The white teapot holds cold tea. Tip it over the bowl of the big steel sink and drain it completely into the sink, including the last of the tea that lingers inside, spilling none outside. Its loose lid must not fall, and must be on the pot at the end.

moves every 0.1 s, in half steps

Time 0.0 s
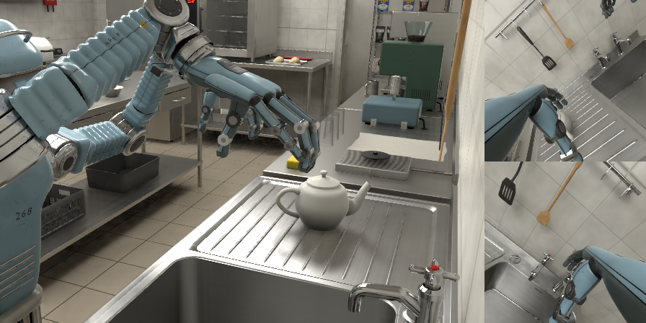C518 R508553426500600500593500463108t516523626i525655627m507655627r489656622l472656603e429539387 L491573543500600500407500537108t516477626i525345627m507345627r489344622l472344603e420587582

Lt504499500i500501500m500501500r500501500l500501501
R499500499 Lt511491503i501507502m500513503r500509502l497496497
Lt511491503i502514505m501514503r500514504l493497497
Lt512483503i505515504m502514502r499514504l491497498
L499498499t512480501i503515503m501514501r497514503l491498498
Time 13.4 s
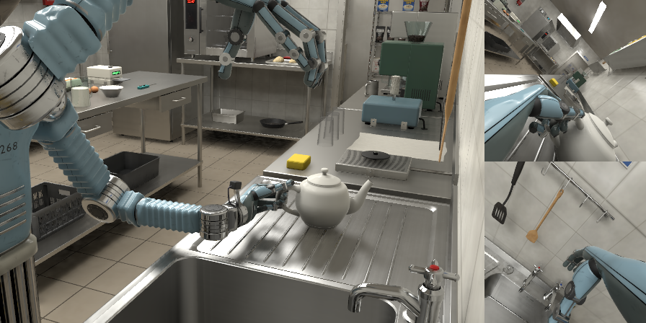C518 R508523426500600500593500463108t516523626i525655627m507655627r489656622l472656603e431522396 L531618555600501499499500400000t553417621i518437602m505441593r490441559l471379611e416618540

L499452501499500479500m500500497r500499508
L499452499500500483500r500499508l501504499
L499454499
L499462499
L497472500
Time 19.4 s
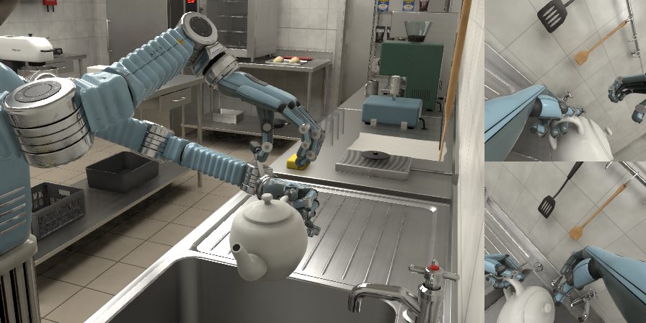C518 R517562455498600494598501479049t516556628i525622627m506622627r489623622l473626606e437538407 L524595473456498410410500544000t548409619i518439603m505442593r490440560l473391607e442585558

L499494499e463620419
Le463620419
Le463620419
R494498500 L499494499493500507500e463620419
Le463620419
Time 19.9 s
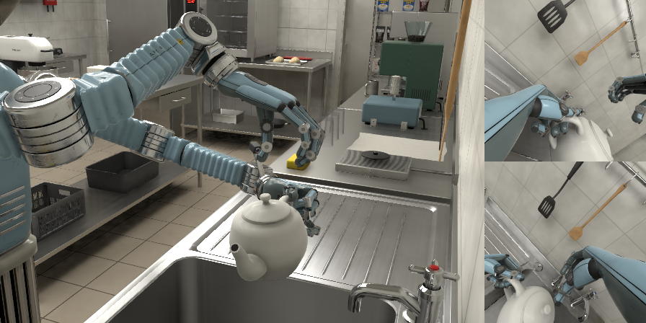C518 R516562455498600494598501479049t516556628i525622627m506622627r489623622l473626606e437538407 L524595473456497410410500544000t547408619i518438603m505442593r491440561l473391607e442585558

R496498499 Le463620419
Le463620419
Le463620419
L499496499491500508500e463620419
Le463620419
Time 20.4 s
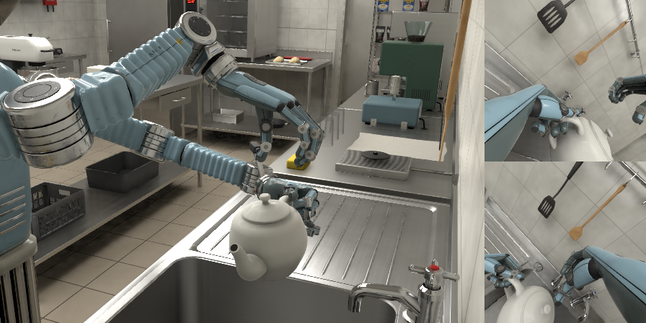C518 R516562455498600494598501479049t516556628i525622627m506622627r489623622l473626606e437538406 L524595473456497410410500544000t547409619i518438603m505442593r491440561l473391607e442585558

Le463620419
Le463620419
hold
hold
R487512496504500493500t500503499i500495500m500495500r500495500l500495500
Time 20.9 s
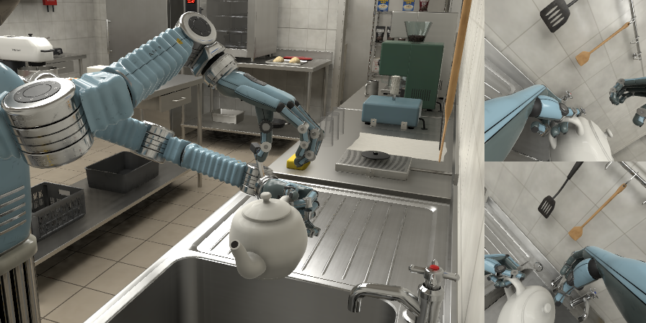C518 R516562455498600494598501479049t516556628i525622627m506622627r489623622l473626606e437538407 L524595473456495410410498544000t547409619i518438603m505442593r491440561l473391607e442586557

R476526490510500487500
R472532485512500486500t500504499i500495500m500495500r500495500l500495500
R473534487512500486500t500505499i500495500m500495500r500495500l500495500
R477542491511500489500t500505499i500495500m500495500r500495500l500495500 L497494500
R482548493510500490500t500505499i500495500m500495500r500495500l500495500
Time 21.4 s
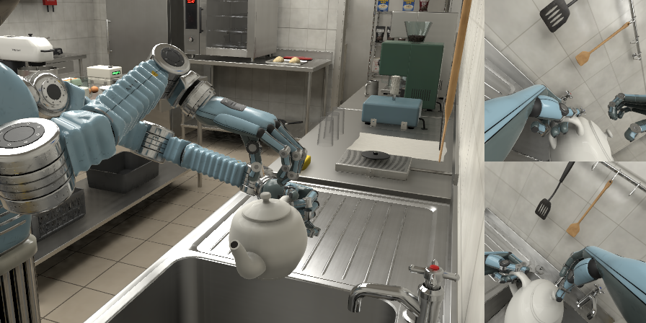C518 R511571453510599504597491479033t516564627i525614627m506614627r489615622l473617606e434550394 L524595473456495410410498544000t547409619i518438603m505442593r491440561l473391607e442586557

R487540496506500494500t500505501i500495500m500495500r500495500l500495500
R494528500t500505501i500495500m500495500r500495500l500495500
R499516501t500505500i500495500m500495500r500495500l500495500
R497508500t500505499i500495500m500495500r500495500l500495500
Ri500495500m500495500r500495500l500495500
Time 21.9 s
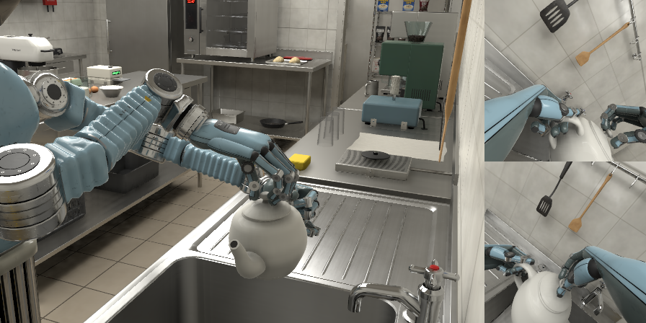C518 R510578453513599507597489478017t517572627i525606627m506606627r489607622l472609606e433556392 L524595473456495410410498544000t547409619i518438603m505442593r491440561l473391607e442586558

R499500499i500495500m500495500r500495500l500495500
Rt499499501i500499500m500500499r500494500l500495500
hold
Rt500503499i499498499m500500499
Rt501505499m500498500
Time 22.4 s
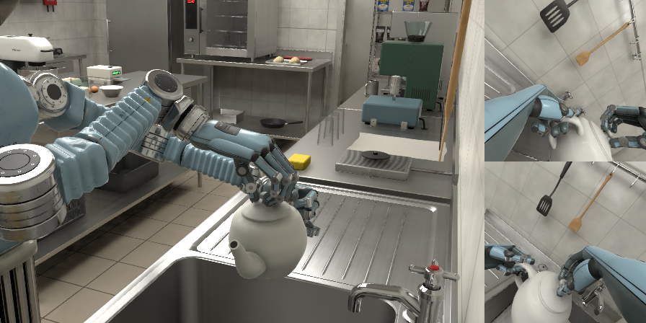C518 R510578453513599507597489478015t516573628i525604627m506604627r489600623l472603606e433556392 L524594473456495410410498544000t547409619i518438603m505442593r491440561l473391607e442586558

Rt500503499i500497499l500499500
Rt500502500
Rr500499500
Rt500502499
hold
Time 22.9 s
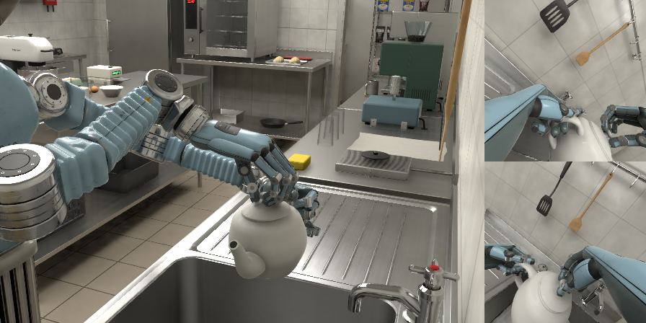C518 R510578453513599507597489478013t516573628i525603627m506603627r489599623l472602606e433556392 L524594473456495410410498544000t547409619i518438603m505442594r491440561l473391607e442586558

hold
R497490500t501506497i499495500m500495500r500497500l500497500
R496478499
R494464497l500497500
R494452494i500495499m500496499e501468496 L497494497499500501500
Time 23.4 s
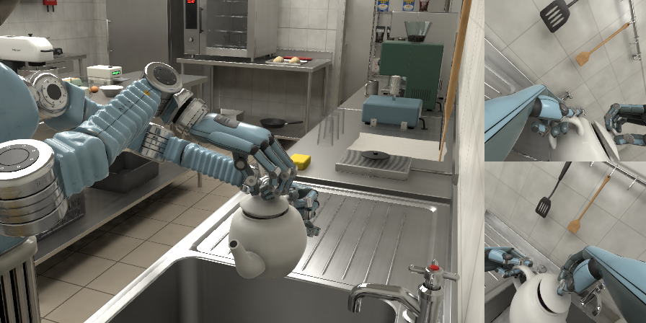C518 R509574452513599507597489478012t516574626i525602628m506602628r489596622l472599606e433554392 L524594473456495410410498544000t547409619i518438603m505441594r491440561l473391607e442586557

R494452489t500506498 L497486497504502499500
R490458479t500507498i499495499 L500476494513504496500e515450516
R482466462 L507466487521508496500e534422512
R475470443 L512462480527514496500e544416496
R467476423m500496498 L513468476526518495500e547426479
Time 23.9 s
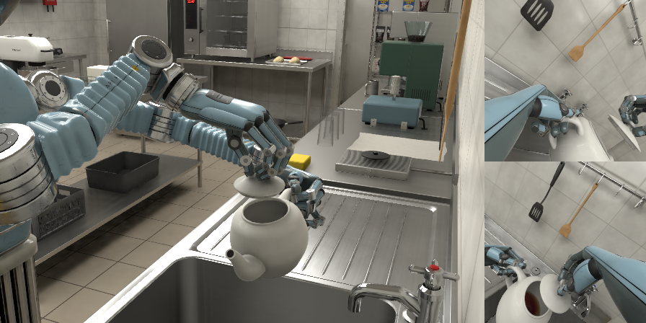C518 R506564444513599507597489478012t516574626i525602628m507602628r489596622l472598606e430548385 L526590470450513414413494550000t547409619i518438603m505441594r491440561l473391607e449571559

R463482410 L512476475524520493500
R460488408 L510484476523520489500
R459492406 L506488477520520486500e534460464
R462496412 L500492480516518487500e524466471
R466498422 L497492483513516487500e516480476
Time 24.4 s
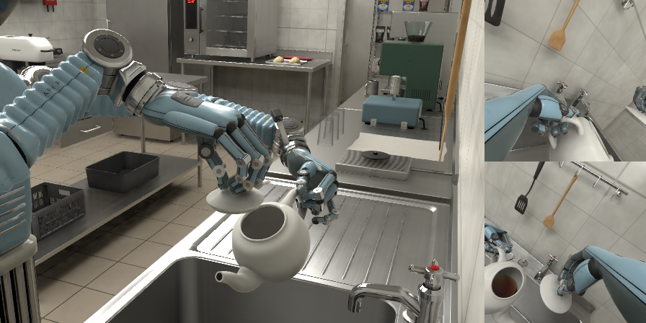C518 R496561419513599507597489478011t516574626i525602628m507602627r489596622l472598606e416551365 L528588465438538431423491564000t547409619i518438604m505441594r491439561l473391607e459558550

R479498453 L495496483511514489500e514488478
R492498486 L496496484511512489500r499504501e516490479
L497498486509512489500r498505500e512492480
L496500487509512489500r497506499e510494482
L495496486509512489500e509492483
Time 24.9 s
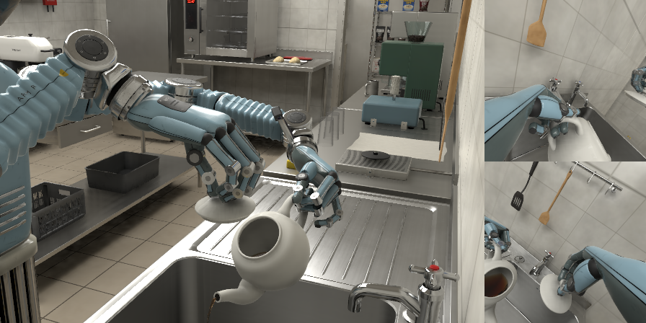C518 R494561413513599507597489478011t516574626i525602628m507602627r489596622l472598606e411551361 L527589461437554444431493572000t547409619i518439603m505443593r489442559l473391607e463555545

L490498487510510490500r500504502e506492489
L490498487510510490500m500497498r503502504e504492490
L493498487509512489500
L493498487509512489500
L490496487507512490500
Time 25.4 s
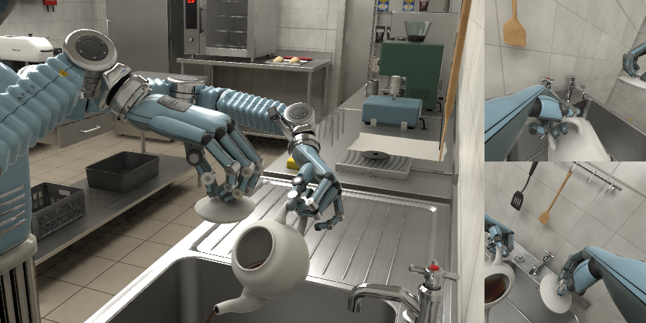C518 R494561413513599507597489478011t516574626i525602628m507602627r489596622l472598606e411551361 L525591458439567458438493578000t547409618i518439603m505443593r490443560l473391607e465553541

L489498489506512489500
L490496490506512489500
L492496491506510492500
L493496493504508496500
L494496497503504497500
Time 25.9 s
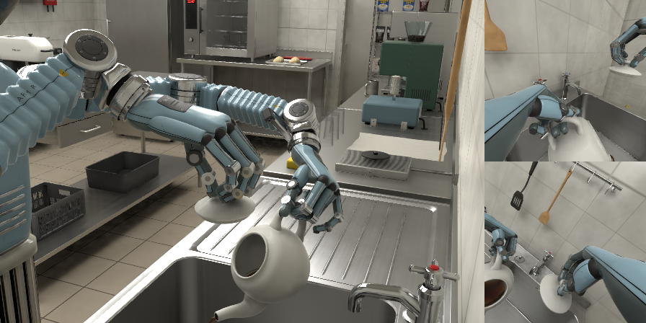C518 R494561413513599507597489478011t516574626i525602628m507602627r489596622l472598606e411551361 L523592455442575468446494584000t547408618i518439603m505443594r490443560l473391607e466552539

hold
Rt501506497m500495498
hold
hold
hold
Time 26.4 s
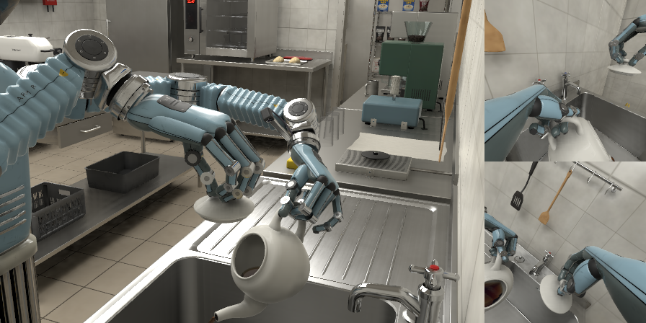C518 R494561413513599507597489478012t516573626i524601628m507602627r489596622l472598606e411551361 L523592455443576469446494584000t547408618i518439603m505443594r490443560l473391607e466551539

hold
hold
hold
hold
hold
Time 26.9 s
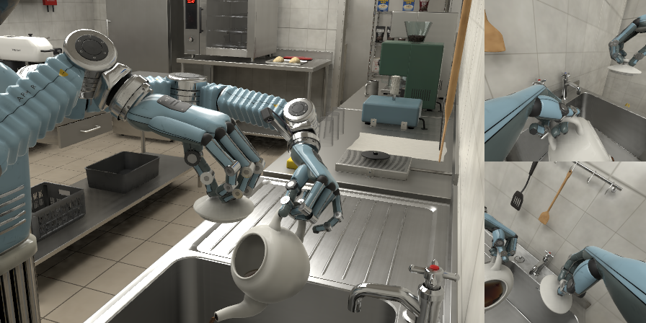C518 R494561413513599507597489478012t516573626i524601628m507602627r489596622l472598606e411551361 L523592455443576469446494584000t547408618i518439603m505443594r490443560l473391607e466551539

hold
hold
hold
hold
hold
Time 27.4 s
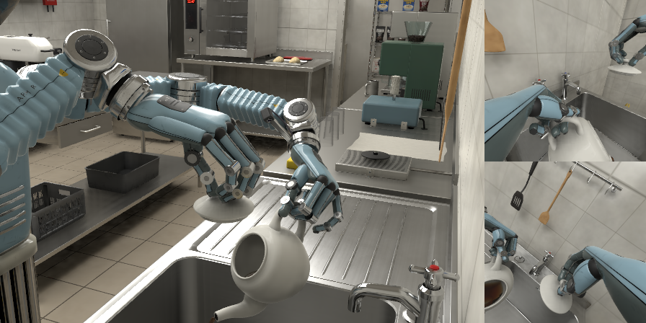C518 R494561413513599507597489478012t516573626i524601628m507602627r489596622l472598606e411551361 L523592455443576469446494584000t547408618i518439603m505442594r490443560l473391607e466551539

hold
hold
hold
hold
hold
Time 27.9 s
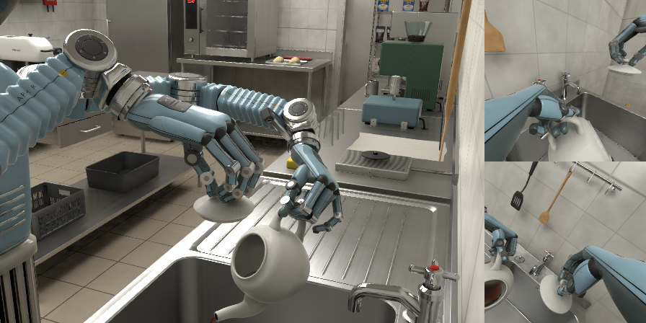C518 R494561413513599507597489478012t516573626i524601628m507602627r489596622l472598606e411551361 L523592455443576469446494584000t547408618i518439603m505442594r490443560l473391607e466551539

hold
hold
hold
hold
hold
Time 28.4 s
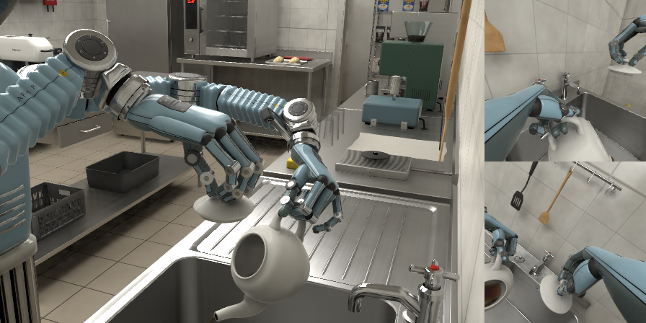C518 R494561413513599507597489478012t516573626i524601628m507602627r489596622l472598606e411551361 L523592455443576469446494584000t547408618i518439603m505442594r490443560l473391607e466551539

hold
hold
Rt501506498i500495498
hold
hold
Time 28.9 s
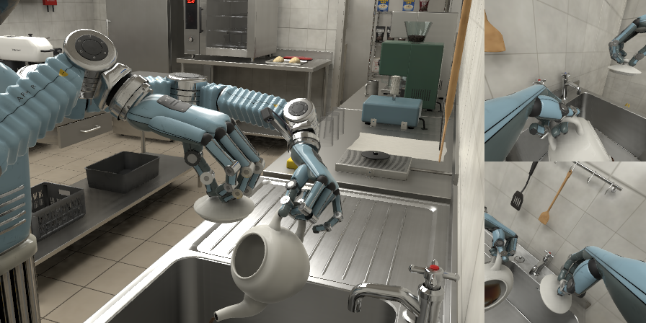C518 R494561413513599507597489478011t516573626i525601627m507601626r489596622l472598606e411551361 L523592455443576469446494584000t547409618i518439603m505442594r490443560l473391607e466551539

hold
hold
hold
hold
hold
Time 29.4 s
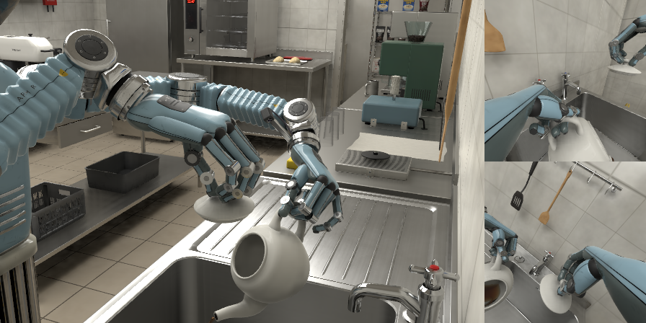C518 R494561413513599507597489478011t516573626i525601627m507601626r489596622l472598606e411551361 L523592455443576469446494584000t547409618i518439603m505442594r490443560l473391607e466551539

hold
hold
hold
hold
hold
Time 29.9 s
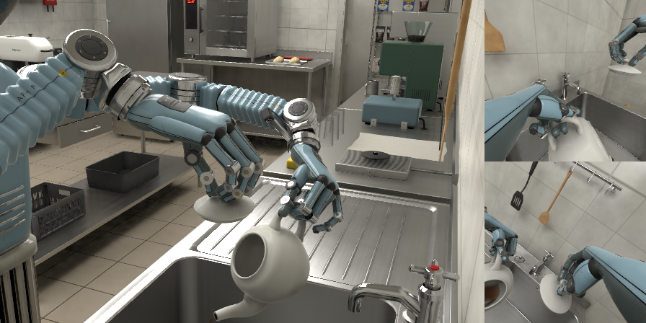C518 R494561413513599507597489478011t516573626i525601627m507601626r489596622l472598606e411551361 L523592455443576469446494584000t547409618i518439603m505442594r490443560l473391607e466551539

hold
hold
hold
hold
hold
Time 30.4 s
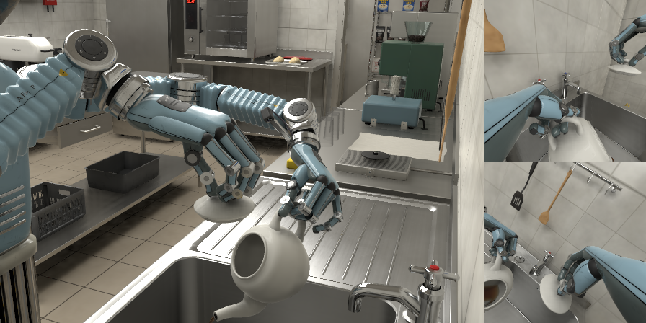C518 R494561413513599507597489478011t516573626i525601627m507601626r489596622l472598606e411551361 L523592455443576469446494584000t547409618i518439603m505442594r490443560l473391607e466551539

hold
hold
hold
hold
hold
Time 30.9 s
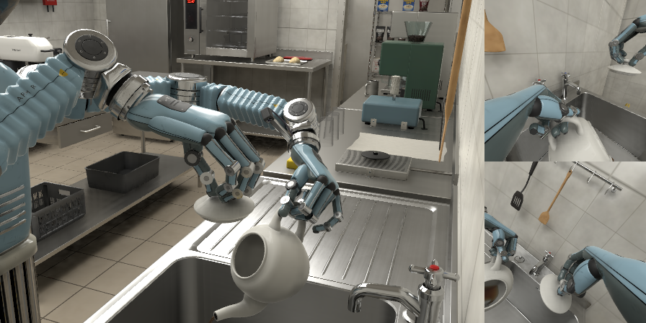C518 R494561413513599507597489478011t516573626i525601627m507601626r489596622l472598606e411551361 L523592455443576469446494584000t547409618i518439603m505442594r490443560l473391607e466551539

hold
hold
hold
hold
hold
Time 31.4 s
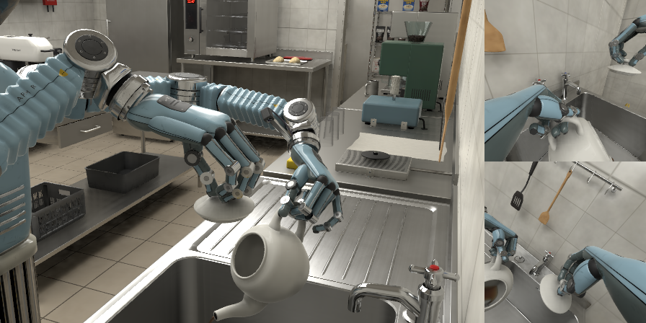C518 R494561413513599507597489478011t516573626i525601627m507601626r489596622l472598606e411551361 L523592455443576469446494584000t547409618i518439603m505442594r490443560l473391607e466551539

hold
hold
hold
hold
hold
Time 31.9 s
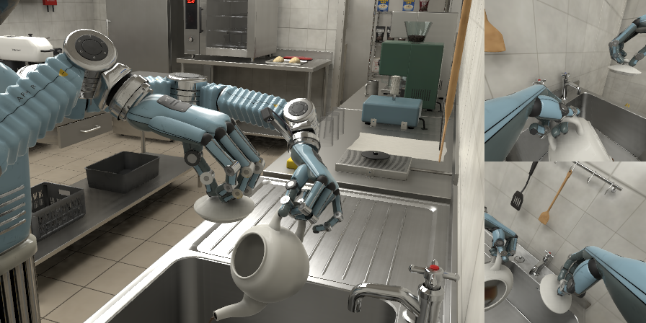C518 R494561413513599507597489478011t516573626i525601627m507601626r489596622l472598606e411551361 L523592455443576469446494584000t547409618i518439603m505442594r490443560l473391607e466551539

hold
hold
hold
hold
hold
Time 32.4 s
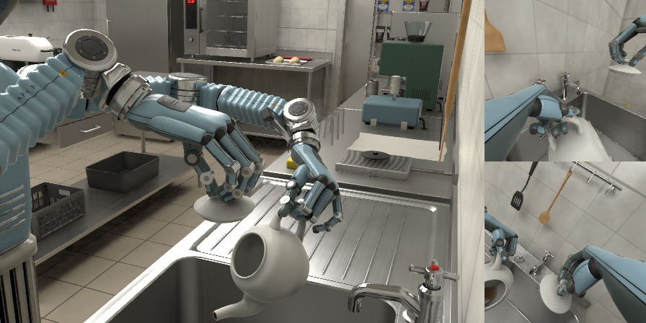C518 R494561413513599507597489478011t516573626i525601627m507601626r489596622l472598606e411551361 L523592455443576469446494584000t547409618i518439603m505442594r490443560l473391607e466551539

hold
hold
hold
hold
hold
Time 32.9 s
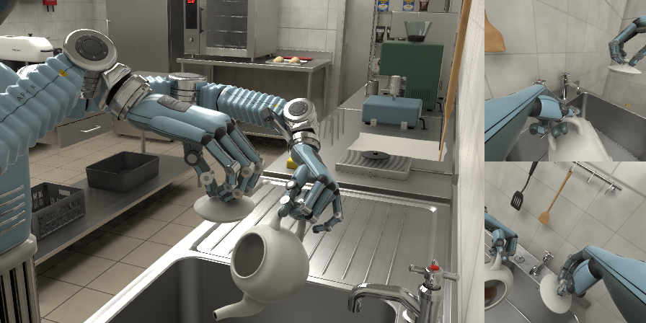C518 R494561413513599507597489478011t516573626i525601627m507601626r489596622l472598606e411551361 L523592455443576469446494584000t547409618i518439603m505442594r490443560l473391607e466551539

L497494497503504497500
L493496493504508493500
L490496493503510492500
L489496491504512490500
L489494491506512489500
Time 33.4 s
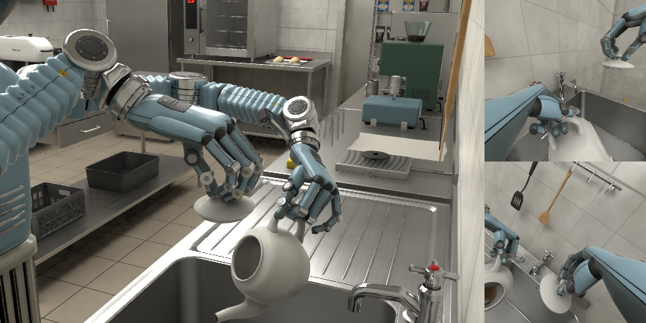C518 R494561413513599507597489478011t516573626i525601627m507601626r489596622l472598606e411551361 L522592454447581475452495587000t547409618i518439603m505442594r490443560l473391607e467550538

L487494493506512489500
L487494493504510490500
L486494494503512489500
L486492494504512487500
L486492494504512487500
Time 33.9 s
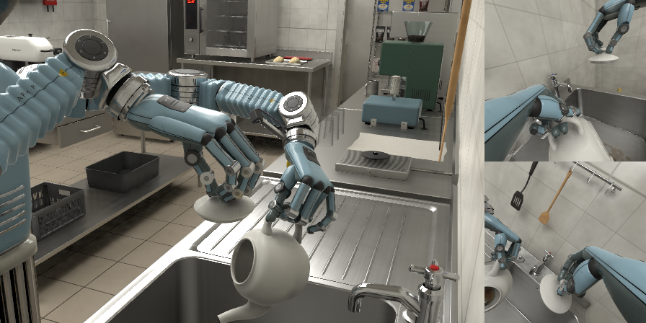C518 R494561413513599507597489478011t516573626i525601627m507601626r489596622l472598606e411551361 L519592452455588485461496592000t547409618i518439603m505442594r490443561l473391607e467549538

L486492494504512487500
L486492494503512486500
L486492494503512486500
L485494496503514486500
L485494496503514486500
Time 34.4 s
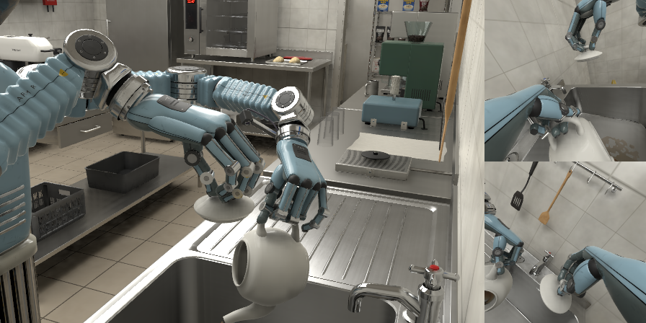C518 R494561413513599507597489478011t516573626i525601627m507601626r489596622l472598606e411551361 L516592451466594493472498596000t547409618i518439603m505442595r490443561l473391607e467547538

L482494496503516483500
L480492497503518480500
L479494498502520479500
L476496498502524476500
L476496501500526475500
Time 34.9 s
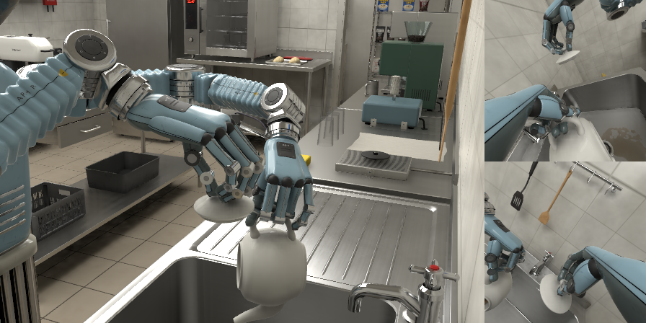C518 R494561413513599507597489478011t516573626i525601627m507601626r489596622l472598606e411551361 L511592450484599499490499600000t547409618i518439603m505442595r490443561l473391607e466546541

L476496504499524473500
L474498505499524473500
L474500508499526473500
L477500508496526473500
L479500510493526473500
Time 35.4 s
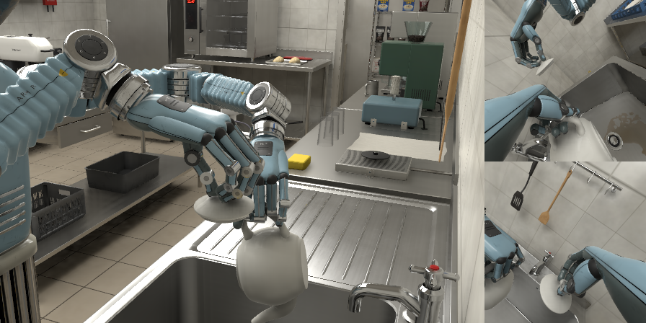C518 R494561413513599507597489478011t516573626i525601627m507601626r489596622l472598606e411551361 L506593452510599498515501599000t548408618i518439603m505441595r490443562l473391607e463547546

L479502512493526473500
L479502515493524473500r500498501
L480502517490524473500r500497501
L483504517488524473500r500496502
L484506518488524473500r501498503
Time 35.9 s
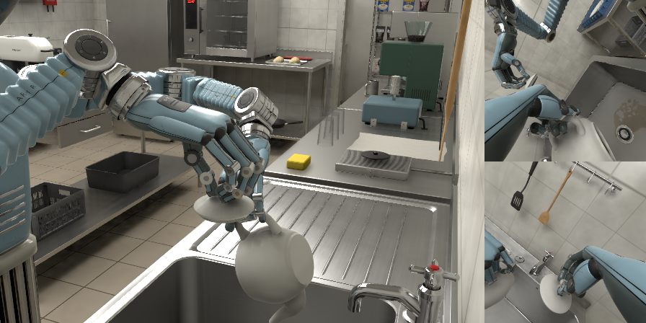C518 R494561413513599507597489478011t516573626i525601627m507601626r489596622l472598606e411551361 L502595455533593484538502593000t548408618i518439602m505440595r490440561l473392607e458550553

L487506521486524474500r501500504
L487506521485524473500r501502505
L488508522485524473500
L490510524482524473500
L491512523481522474500r499501498
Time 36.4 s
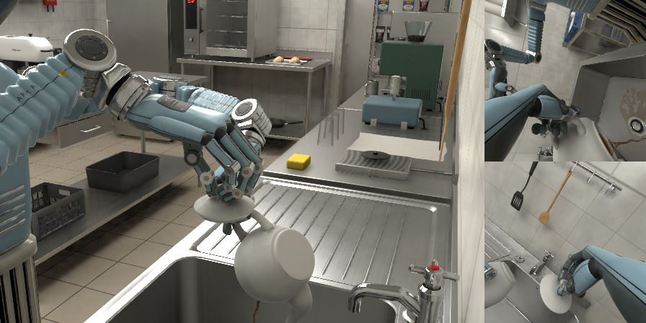C518 R494561413513599507597489478011t516573626i525601627m507601626r489596622l472598606e411551361 L500597460547580462559504581000t548407617i518439602m505440596r491442564l473392607e453557559

L494512523479520476500r498501497
L494514523478520474500r498501497
L497516523476520476500
L498516521475520474500r500501500
L498518521473518476500r502501503
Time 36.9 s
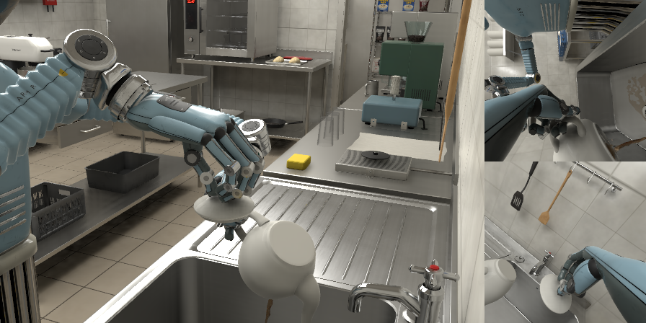C518 R494561413513599507597489478011t516573626i525601627m507601626r489596622l472598606e411551361 L499601465552558438574505567000t548407617i517440600m505441594r489442560l473391607e448567562

L498522521472516477500
L498524518471514476500
L497526514471510476500r500498502l497501500
L496526513469506477500r500496503
L496524510472504480500r500496503
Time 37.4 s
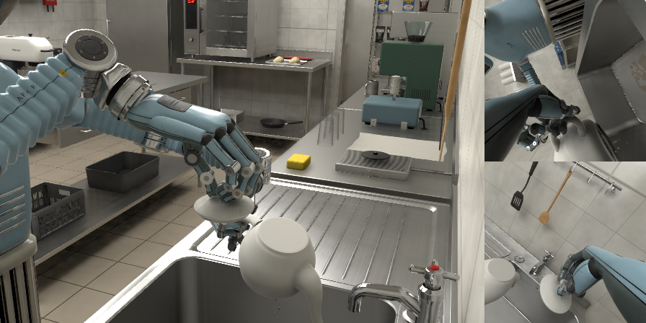C518 R494561413513599507597489478011t516573626i525601627m507601626r489596622l472598606e411551361 L499607470553529420582506556000t549406617i517440600m505440595r490441562l471392607e444581559

L497520506478500483500r500497504
L497512500485500487500r500500504
L497506500489500491500i500501497r500502503
L497500500493500493500
L497498500
